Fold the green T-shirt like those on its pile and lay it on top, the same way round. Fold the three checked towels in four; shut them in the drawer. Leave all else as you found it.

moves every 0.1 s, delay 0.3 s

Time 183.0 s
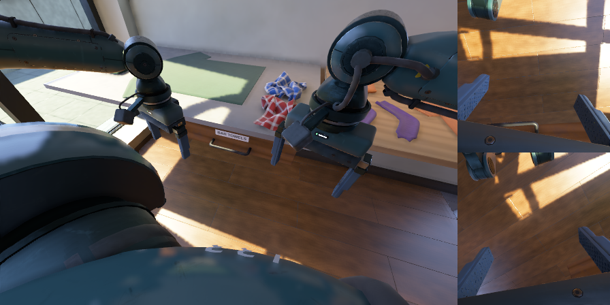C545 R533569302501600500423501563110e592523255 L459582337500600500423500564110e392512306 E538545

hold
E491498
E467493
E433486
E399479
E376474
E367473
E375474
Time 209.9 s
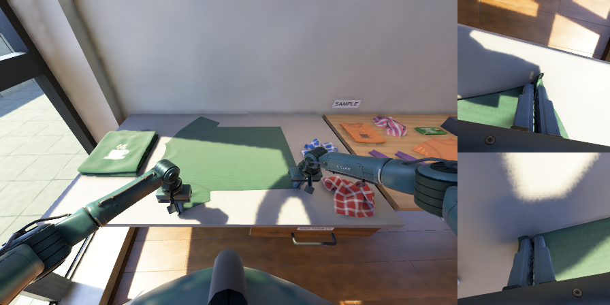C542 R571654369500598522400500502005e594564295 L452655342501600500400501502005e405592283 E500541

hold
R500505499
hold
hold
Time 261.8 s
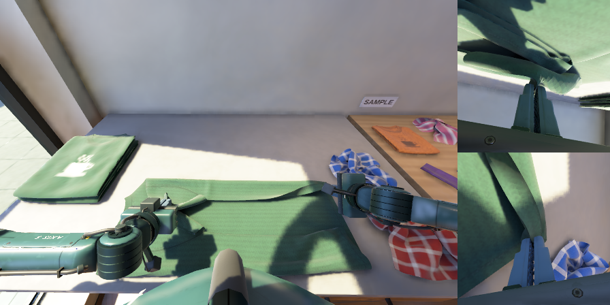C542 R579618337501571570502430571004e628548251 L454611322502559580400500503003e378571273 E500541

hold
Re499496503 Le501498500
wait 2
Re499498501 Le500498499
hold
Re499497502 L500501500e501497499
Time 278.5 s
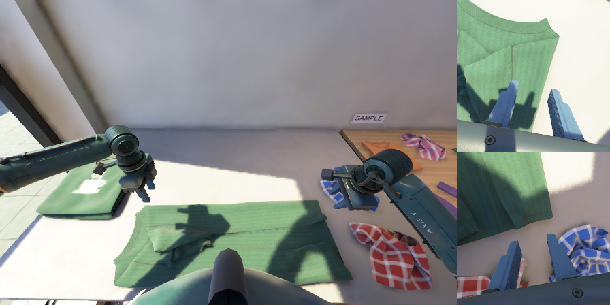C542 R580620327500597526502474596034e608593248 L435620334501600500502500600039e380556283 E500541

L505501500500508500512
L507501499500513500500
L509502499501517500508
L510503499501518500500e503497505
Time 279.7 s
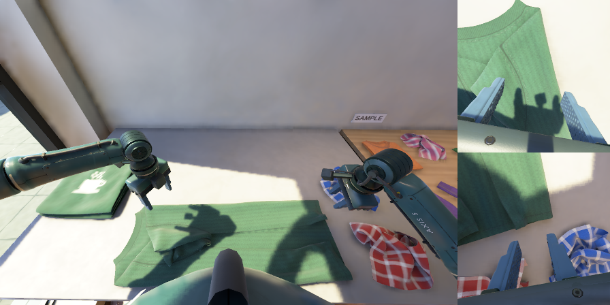C542 R580620327500597526502474596034e608593248 L443624333500600500557500582081e384557288 E500541

L508510499500518500508
L507510500500518500500
L507510500500518500504
L507511499500518500500
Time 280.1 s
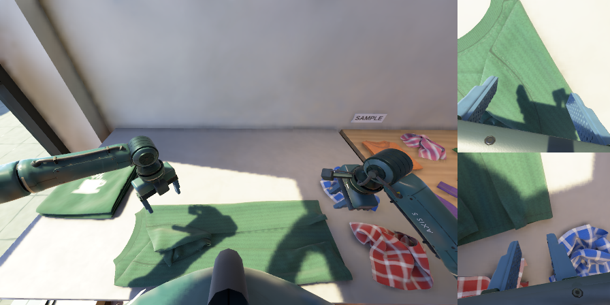C542 R580620327500597526502474596034e608593248 L446628333500600500577500564097e386559289 E500541

L507512499500518500503
L507514499501518500500
L507515499501519500500
L506517499500519500500
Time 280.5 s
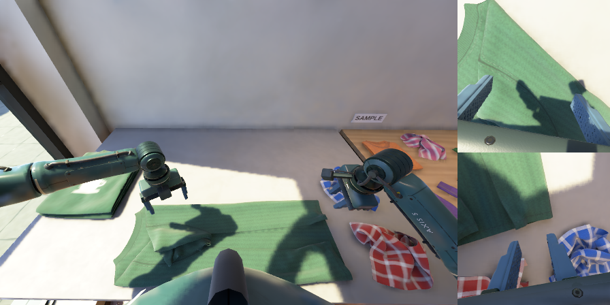C542 R580620327500597526502474596034e608593248 L449633332500600500591500541104e388561291 E500541

L505519499500518500505e507505504
L505518499500516500500e507504504
L504516499500514500500e506504503
L504512499500511500500
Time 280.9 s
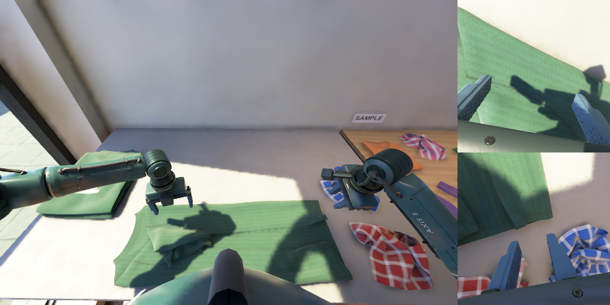C542 R580620327500597526502474596034e608593248 L452640332500600500599500515109e391563292 E500541

L502509500500507500500
L501504500501504500500
hold
L500500500500500500500
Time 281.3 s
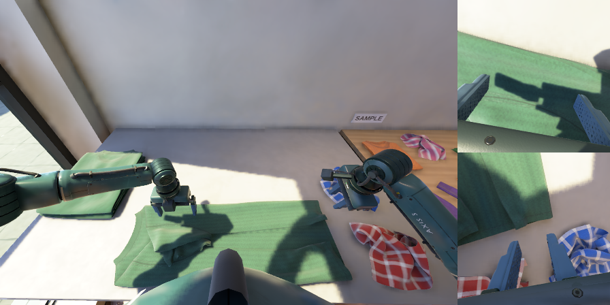C542 R580620327500597526502474596034e608593248 L453645331500600500600500499109e393565293 E500541

hold
hold
hold
L500501500
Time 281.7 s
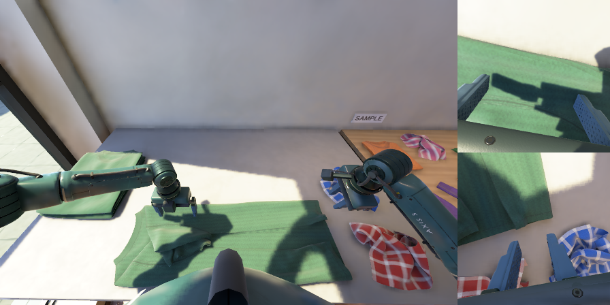C542 R580620327500597526502474596034e608593248 L453646332500600500600500497109e393565293 E500541

L500502500
L500503500
L500504500
L500504500
L500503500
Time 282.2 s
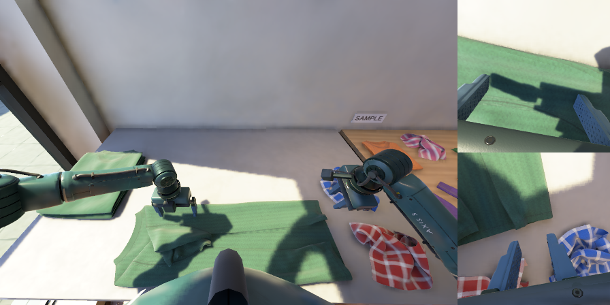C542 R580620327500597526502474596034e608593248 L454647332500600500600500497109e394566293 E500541

L500503500
L500503500
L501503500
L501503500
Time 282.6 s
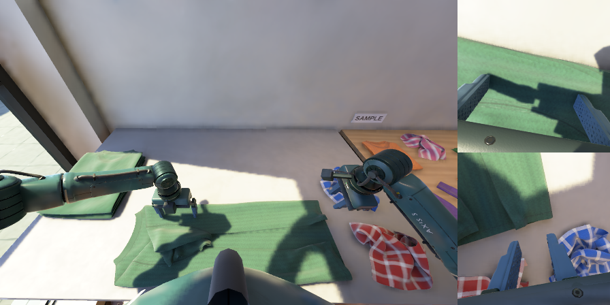C542 R580620327500597526502474596034e608593248 L453648331500600500600500497109e394566293 E500541

L500503500
L500503500
L500503500
L500503500
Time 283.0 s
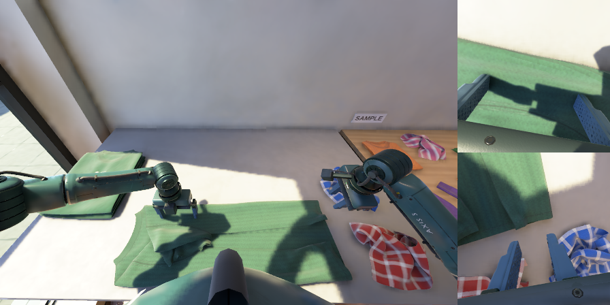C542 R580620327500597526502474596034e608593248 L454649331500600500600500497109e394567293 E500541

L500500500
hold
hold
hold
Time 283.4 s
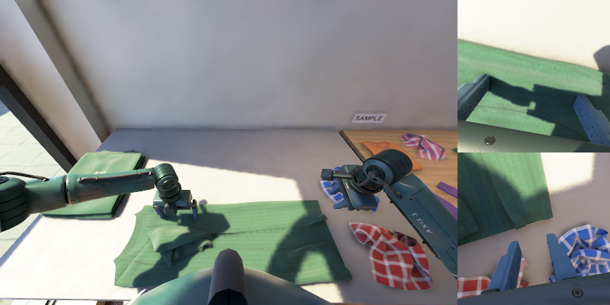C542 R580620327500597526502474596034e608594248 L454650332500600500600500497109e394567294 E500541

hold
L500500500
hold
L500500503
L500500506
L500500510
L500500512
L500500513
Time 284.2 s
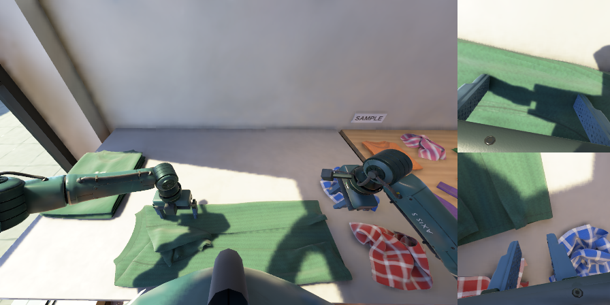C542 R580620327500597526502474596034e608593248 L454650332500600500600500497109e395567294 E500541

L500500513
L500500513
L500500513500499500500
L500500512
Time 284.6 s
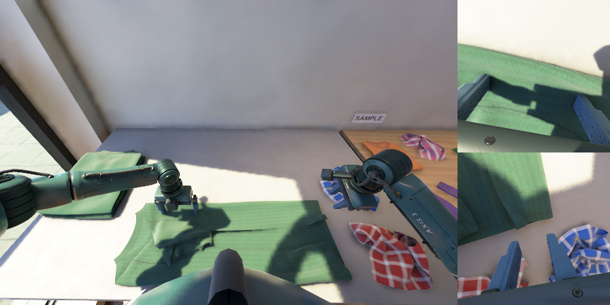C542 R580620327500597526502474596034e608593248 L454650337500600500600500497109e397568296 E500541

L500500510
L500500507
L500500505
hold
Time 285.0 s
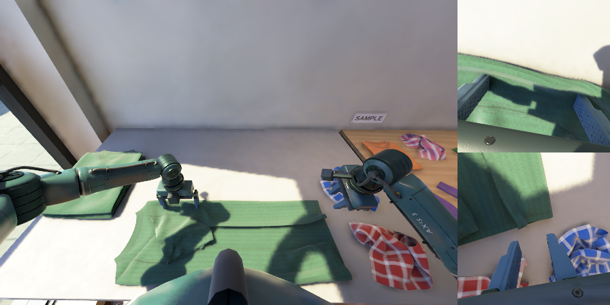C542 R580620327500597526502474596034e608593248 L454650342500600500600500498109e399568297 E500541

hold
hold
hold
hold
